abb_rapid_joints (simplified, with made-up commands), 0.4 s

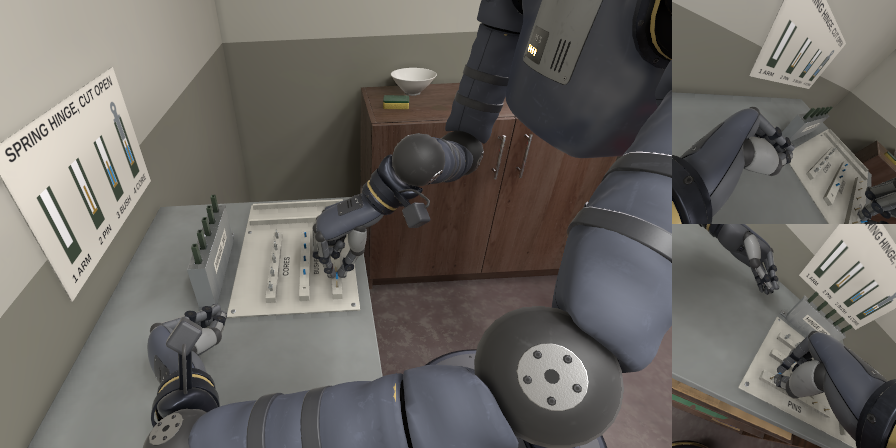R joints 10 1 -55 111 -26 -91 51, 415 42 47, 9 0 -100, 100 -3 9, 0, tips 15 38 124, 16 54 126, 7 44 73, -10 40 64, -21 39 58. L joints 44 30 -51 45 135 -63 -26, 592 139 67, -37 -86 -34, -92 40 0, 0, tips 14 -39 123, 21 -48 125, 4 -49 125, -12 -51 122, -28 -53 110. Torso joints 791. Base. Camera 436 547 499, -4 -81 -58, -100 7 -3
T_ROB_R: MoveAbsJ [10.4,1.0,-55.0,111.0,-25.7,-91.4,51.5], v10, fine, tool0;
T_ROB_R: g_MoveTo 0.0;
T_ROB_R: Set_thumb [15.2,38.1,124.3];
T_ROB_R: Set_index [16.2,54.3,125.9];
T_ROB_R: Set_middle [6.7,44.0,72.5];
T_ROB_R: Set_ring [-9.8,40.3,64.1];
T_ROB_R: Set_little [-21.0,39.3,58.1];
T_ROB_L: MoveAbsJ [43.7,29.9,-50.9,45.3,135.3,-63.4,-26.3], v10, fine, tool0;
T_ROB_L: g_MoveTo 0.0;
T_ROB_L: Set_thumb [13.7,-39.3,123.0];
T_ROB_L: Set_index [21.5,-48.2,124.9];
T_ROB_L: Set_middle [3.8,-49.0,124.5];
T_ROB_L: Set_ring [-12.3,-50.9,121.8];
T_ROB_L: Set_little [-27.6,-53.1,109.6];
Set_torso [790.7];
Set_base [0.0,0.0,0.0];

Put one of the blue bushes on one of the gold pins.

T_ROB_R: MoveAbsJ [10.4,1.0,-54.9,110.6,-25.6,-91.1,51.6], v10, fine, tool0;
T_ROB_R: Set_thumb [14.9,40.2,123.7];
T_ROB_R: Set_index [16.8,51.3,125.8];
T_ROB_R: Set_middle [6.7,44.0,72.4];
T_ROB_R: Set_ring [-9.9,40.4,63.8];
T_ROB_R: Set_little [-20.7,39.3,58.1];
T_ROB_L: Set_thumb [14.3,-42.2,122.8];
T_ROB_L: Set_index [22.1,-50.6,125.0];
T_ROB_L: Set_middle [3.9,-49.3,123.9];
T_ROB_L: Set_ring [-12.3,-51.2,121.7];
T_ROB_L: Set_little [-27.5,-53.5,109.6];
Set_base [0.1,0.0,0.0];
